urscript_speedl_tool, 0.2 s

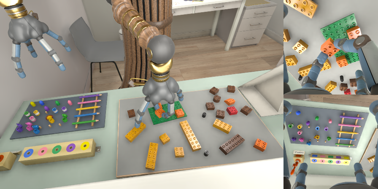R -438 326 567, 0 100 0, 83 0 -56, 195, tips 0 -110 179, 109 0 179, 0 109 179, -109 0 179. L 36 510 404, 0 100 -1, -55 1 83, 25, tips 0 22 178, 116 0 177, 0 -22 178, -116 0 177. Base. Camera 595, -6 71 70, 100 9 0

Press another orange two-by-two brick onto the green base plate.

speedl(in_tool([0.000, 0.000, 0.000, 0.00, 0.00, 0.00]), a=5) # right
rq_move(0) # right
set_thumb([0.000, 0.000, 0.000]) # right
set_index([0.000, 0.000, 0.000]) # right
set_middle([0.000, 0.000, 0.000]) # right
set_ring([0.000, 0.000, 0.000]) # right
speedl(in_tool([-0.175, 0.050, -0.007, 0.00, 0.00, 0.70]), a=5) # left
rq_move(242) # left
set_thumb([0.000, 0.000, 0.000]) # left
set_index([0.000, 0.000, 0.000]) # left
set_middle([0.000, 0.000, 0.000]) # left
set_ring([0.000, 0.000, 0.000]) # left
set_base([0.000, 0.000, 0.00])
